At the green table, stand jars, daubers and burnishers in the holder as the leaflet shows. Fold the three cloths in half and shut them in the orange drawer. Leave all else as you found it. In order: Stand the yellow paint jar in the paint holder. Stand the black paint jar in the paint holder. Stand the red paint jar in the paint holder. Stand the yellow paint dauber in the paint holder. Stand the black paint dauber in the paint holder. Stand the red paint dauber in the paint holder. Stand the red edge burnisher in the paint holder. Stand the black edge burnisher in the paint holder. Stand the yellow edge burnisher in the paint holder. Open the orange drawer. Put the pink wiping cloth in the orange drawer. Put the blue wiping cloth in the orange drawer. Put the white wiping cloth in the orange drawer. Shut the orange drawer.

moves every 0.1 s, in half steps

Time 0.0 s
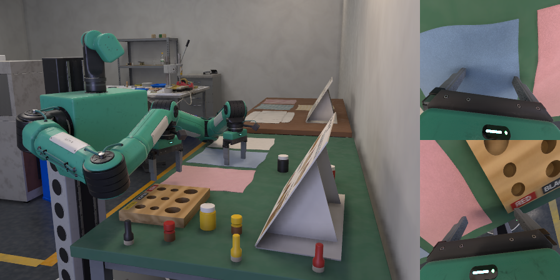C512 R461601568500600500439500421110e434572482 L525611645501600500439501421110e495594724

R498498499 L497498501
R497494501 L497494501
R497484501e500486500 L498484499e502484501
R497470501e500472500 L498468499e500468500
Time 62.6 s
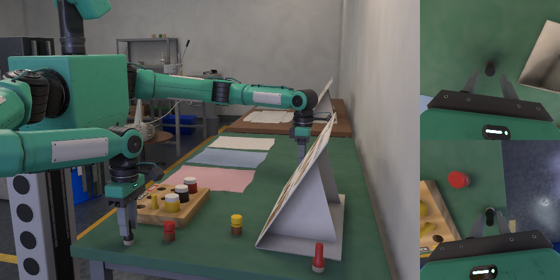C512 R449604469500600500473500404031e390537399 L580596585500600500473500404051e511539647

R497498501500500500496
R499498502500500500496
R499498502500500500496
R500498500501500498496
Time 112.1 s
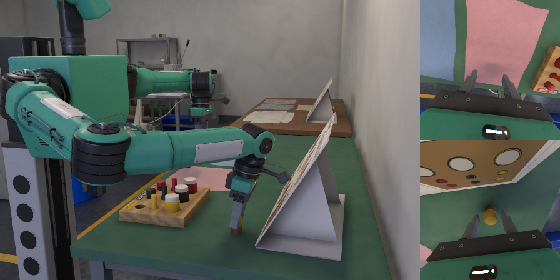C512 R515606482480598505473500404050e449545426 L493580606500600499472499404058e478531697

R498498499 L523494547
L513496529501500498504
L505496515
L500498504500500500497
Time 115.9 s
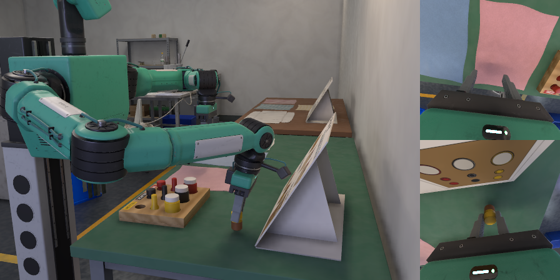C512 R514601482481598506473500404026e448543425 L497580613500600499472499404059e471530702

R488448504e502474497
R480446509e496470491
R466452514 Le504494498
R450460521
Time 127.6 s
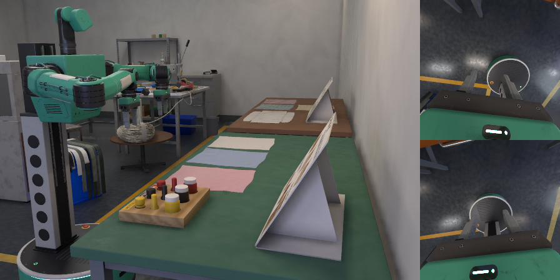C512 R410580680500600500473500404059e395533588 L436580771500600499473499404059e411529860

hold
hold
R502502501501504498500
R506506501503508495503
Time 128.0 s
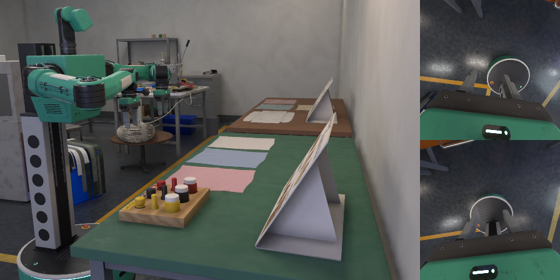C512 R411580680501600501471501404059e395534589 L436580772500600499473499404059e411529860

R512514503505512491500
R519518504506518490496
R525524506508524486500
R528526508508528484495
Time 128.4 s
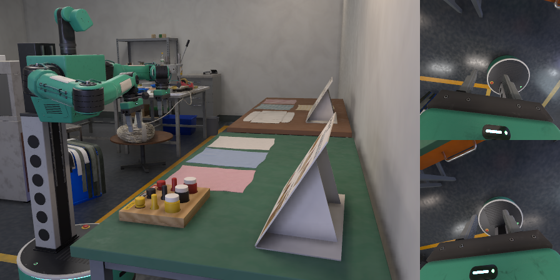C512 R416584681510599505458508410053e394537588 L436580771500600499473499404059e411529860

R530528509509528482500
R532528510510530483500
R531530507510530483500
R531528507509530482496
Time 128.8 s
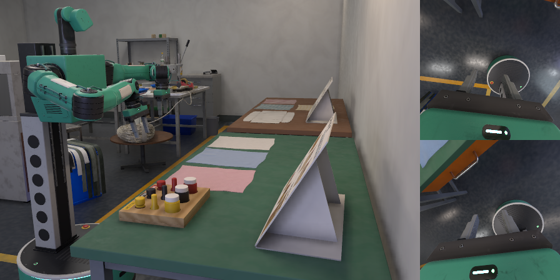C512 R423591684523597507441520422050e393543588 L436580771500600499473499404059e411529860

R530528509509528482500
R530528509509528482500
R531530507511530481500
R532528505511530481496
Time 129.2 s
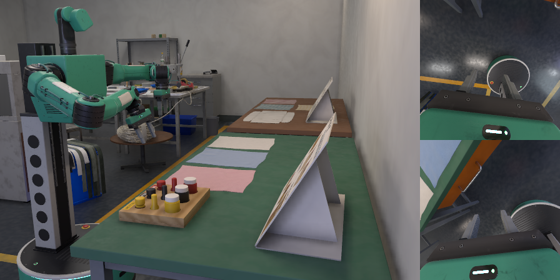C512 R430597686537593508429533438046e393550590 L436580771500600499473499404059e411529860

R530528504509530482500
R529528506509528482500
R531526507510528483500
R532526505510530483496
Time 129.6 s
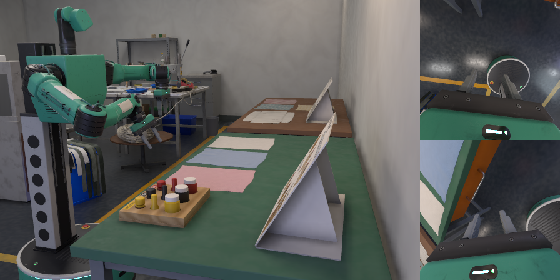C512 R437603687549587505423546456042e392558593 L436580771500600499473499404059e411529860

R529528506509530482500
R527528505509530482500
R530528504509530482500
R530526504509528482495
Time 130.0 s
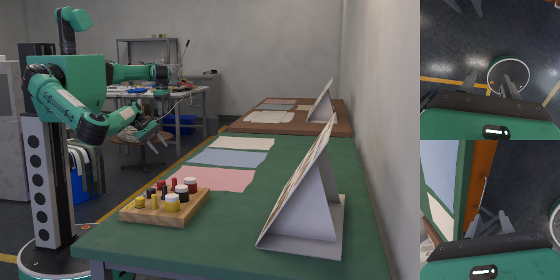C512 R443610688560580498422558477036e392566597 L436580771500600499473499404059e411529860

R527526505510528480500
R527526505511530481500e502532527
R527528505510530483500e522500530
R530528504508528484496e547456531
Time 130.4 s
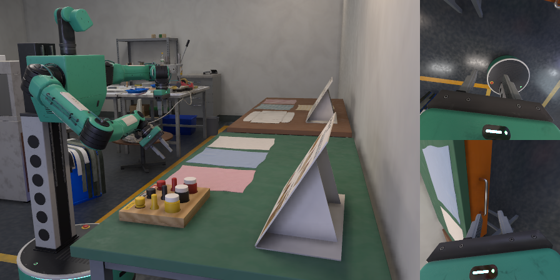C512 R450616690568572489427568498033e394571603 L436580771500600499473499404059e411529860

R530524504509528482500e560434536
R528524503509526485500e555440540
R529526499508522486500e540460538
R531526495506518490500e529474534
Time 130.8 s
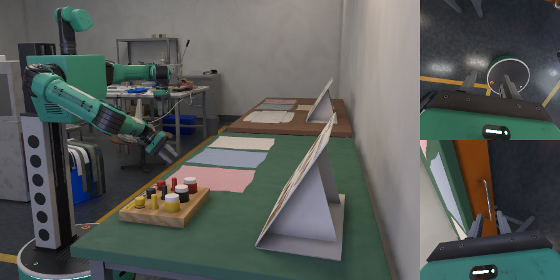C512 R457622690573565480436576514033e405560611 L436580772500600499473499404059e411529860

R530528493504512493500e518486525
R531528491e511492516
R528526491e505498510
R524522491e503500507
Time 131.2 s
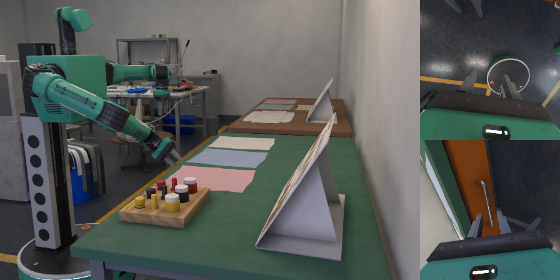C512 R464628689574564478439577518033e407558615 L436580771500600499473499404059e411529860

R516514493e501502503
R509508496e501502503
R504504498e501500503
hold
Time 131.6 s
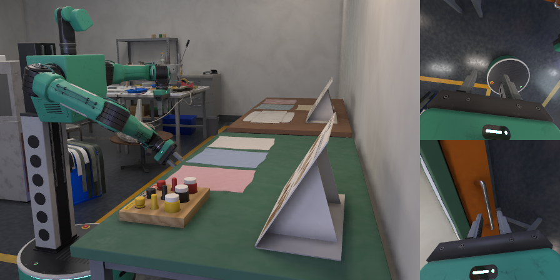C512 R466630688574564479438577518033e408558616 L436580771500600499473499404059e411529860

hold
hold
R499498497e505492503
R502500497e509486505
R507502497e510480506
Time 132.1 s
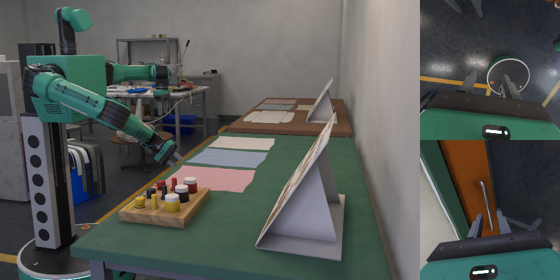C512 R466630688574564479438577517033e408556616 L436580771500600499473499404059e411529860

R510502495e509484508
R514506492500502500500e506490506
R515510490
R518512490
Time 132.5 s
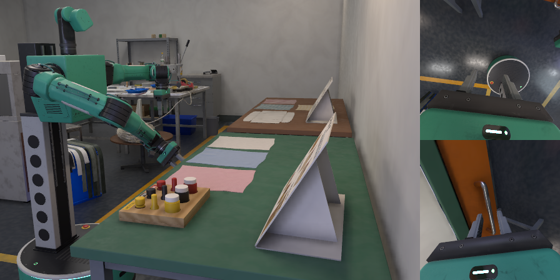C512 R469632686574564478438577518033e410554617 L436580771500600499473499404059e411529860

R518514490
R516512493
R512510496
R507506497
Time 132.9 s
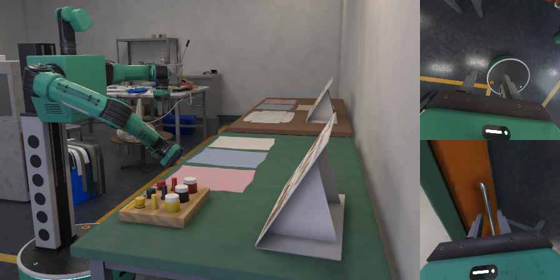C512 R473635685573564478438577518033e409555618 L436580771500600499473499404059e411529860

R504504498
hold
hold
hold
R498498499500500500492
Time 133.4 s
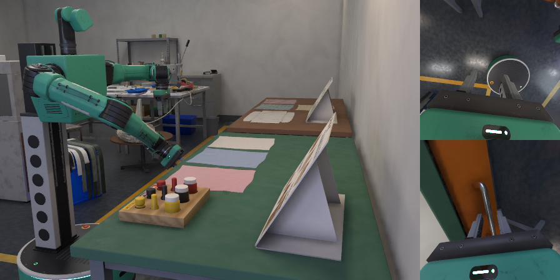C512 R474636685573564478438577518033e409556618 L436580771500600499473499404059e411529860

hold
R498498499500500500492
hold
R498496499501500498492
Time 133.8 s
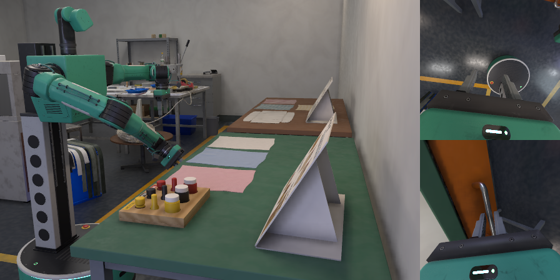C512 R474636685573564478438577518012e409556618 L436580771500600499473499404059e411529860

hold
R498496499500500500495
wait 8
R498494499
hold
hold
R496494500
R493494500
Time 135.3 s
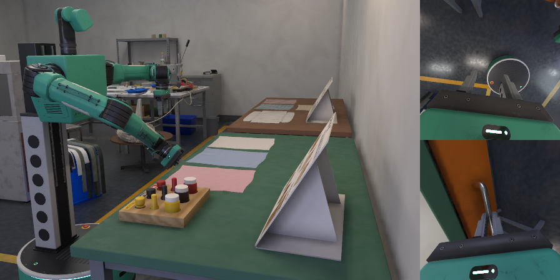C512 R474636685573564478438577518011e409556618 L436580771500600499473499404059e411529860

R486494503
R478494505
R467494508
R461494511
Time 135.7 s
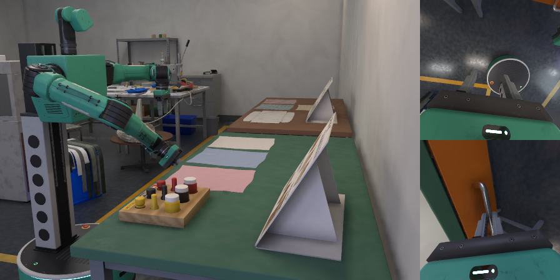C512 R470636686573564478438577518012e409556618 L436580771500600499473499404059e411529860

R452494513
R447494515e501502505
R443496517e505496508
R443496517e507494511
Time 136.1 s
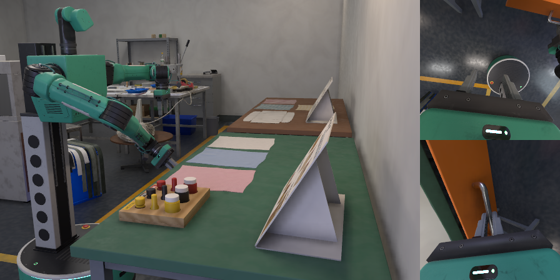C512 R460636689574564478438577518012e409557619 L436580771500600499473499404059e411529860

R443496517e506498513
R445496518e506500513
R449496516e504502512
R457496514e504502512
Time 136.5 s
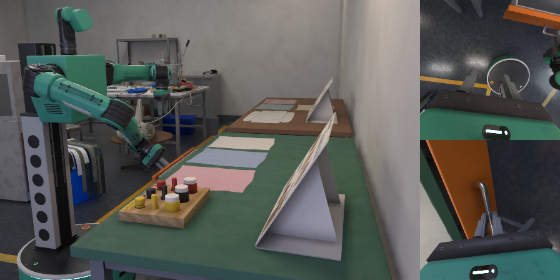C512 R450636692574564478438577518012e410557621 L436580771500600499473499404059e411529860

R468496511e504500509
R477496507e503500507
R488496504
hold
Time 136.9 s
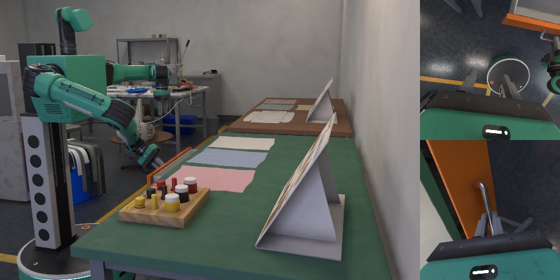C512 R445635693574564478438577518012e411557623 L436580771500600499473499404059e411529860

hold
R488496504503500499506
R476496509
R462496512e502506513
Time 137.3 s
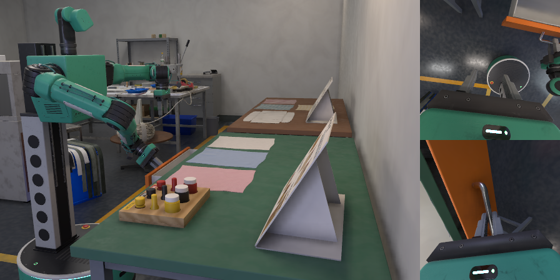C512 R442635694574564478438577518012e411557623 L436580771500600499473499404059e411529860

R456496515e504504516
R452496518e505506519
R450496517e504508521
R450496517e502510520
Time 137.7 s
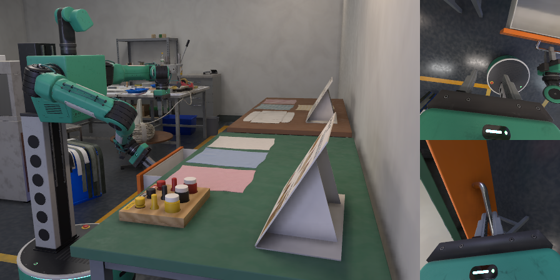C512 R433635696574564478438577518012e412558627 L436580771500600499473499404059e411529860

R450496517e501512522
R449496518e503512523
R449496518e507504530
R449496518e513492541
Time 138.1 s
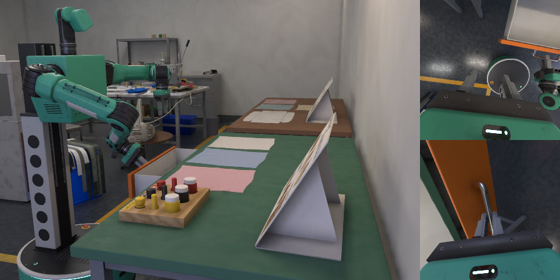C512 R423635699574564478438577518012e413560632 L436580771500600499473499404059e411529860

R452496518e514486546
R460496516e512488538
R469496512e509492528
R483496509e504496516
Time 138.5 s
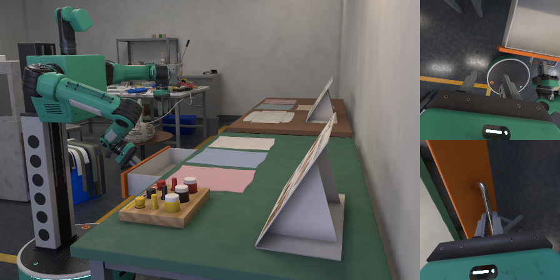C512 R417635701574564478438577517012e415558640 L436580771500600499473499404059e411529860

hold
hold
R491496506e504494509
R485496510e505492522
R477496512e505494526
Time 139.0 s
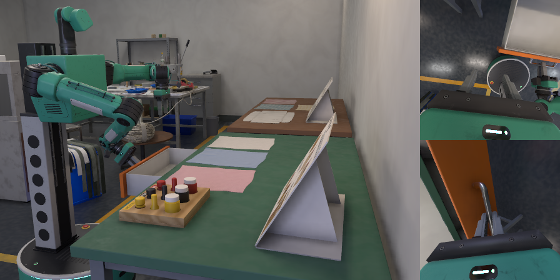C512 R415635702574564478438577517012e416557643 L436580771500600499473499404059e411529860

R471496513e504498528
R468496514e502504524
R467496515
R466496514
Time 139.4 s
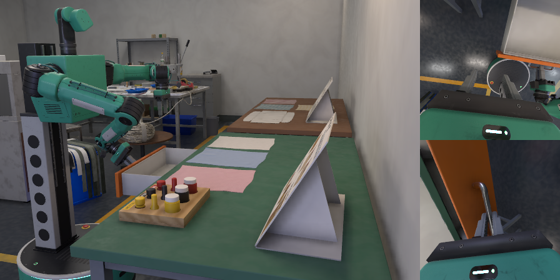C512 R411635703574564478438577517012e416558648 L436580771500600499473499404059e411529860

R467496515
R468496514
R467496515
R467496515
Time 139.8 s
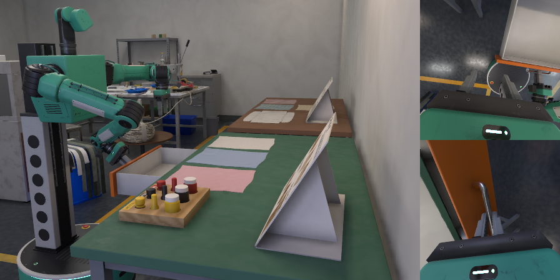C512 R404635705574564478438577517012e415561651 L436580771500600499473499404059e411529860

R468496514
R473496514
R479496511
R488496509
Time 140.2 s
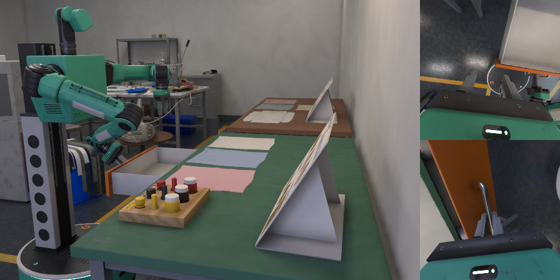C512 R399635706574564478438577517012e414564654 L436580771500600499473499404059e411529860

hold
hold
hold
R496498507503500499522
hold
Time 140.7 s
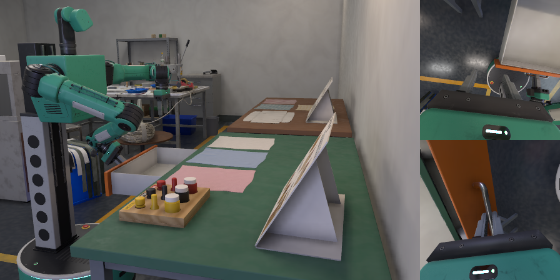C512 R399635707574564478439577517015e414565654 L436580771500600499473499404059e411529860

hold
hold
hold
hold
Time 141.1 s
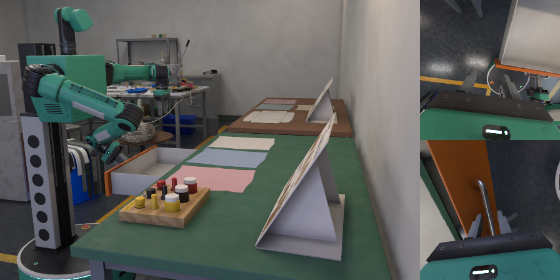C512 R398635707574564478439577518034e414565655 L436580771500600499473499404059e411529860

hold
R498498499
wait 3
R498500499
hold
R498500499
hold
hold
R497498498501500505500
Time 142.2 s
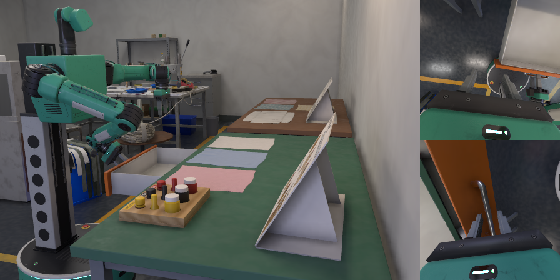C512 R398635707574564478439577518034e414565654 L436580771500600499473499404059e411529860

R497498498502500508500
R494496499505500515500
R491494499506500520500
R491490499509500528500
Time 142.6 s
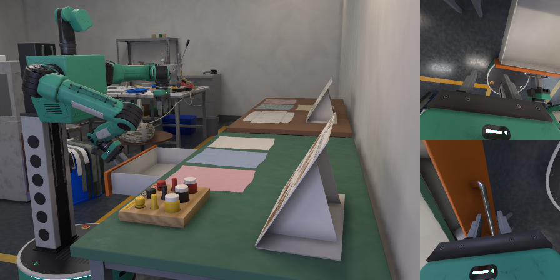C512 R397635707566572480431569520034e414563650 L436580771500600499473499404059e411529860

R491488499509500531500
R491482499510500534500
R491474499510500534500
R492466498511500532500
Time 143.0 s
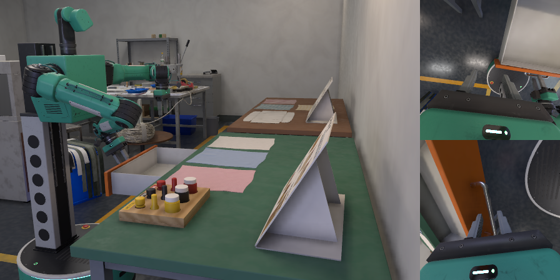C512 R396632707550585485418552524034e415558638 L436580771500600499473499404059e411529860

R494462499511500532506 L499498497
R497456498511500532500 L502498492500504500500
R498452496511500532504 L507498485500508500500
R502446492509500531500 L515500472500516500500
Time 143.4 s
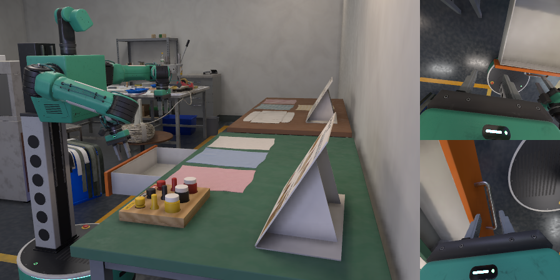C512 R395623707525596492407526527041e414552626 L437580770500600499470499405059e413529859

R506444487509500528506 L522500460501524498503
R512444479508500526500 L528502449501530498500
R516446470507500523500 L532502442500532500497
R522452455506500518500 L534502439500534500500
